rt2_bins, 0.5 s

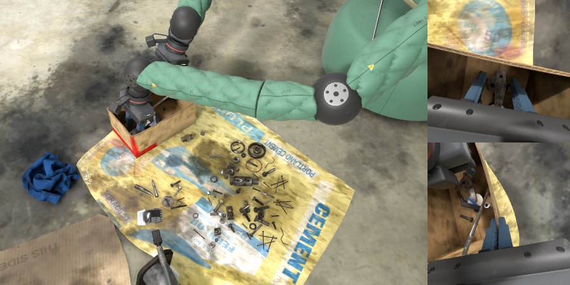R 866 -2 92, 43 19 -88, 39 -92 -1, 3. L 972 125 34, 21 11 -97, 44 -90 0, 46. Camera 923 833 889, -17 -57 -80, -97 23 4

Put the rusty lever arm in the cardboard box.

0 128 129 128 129 127 128 204 128 128 156 128 128 128 149
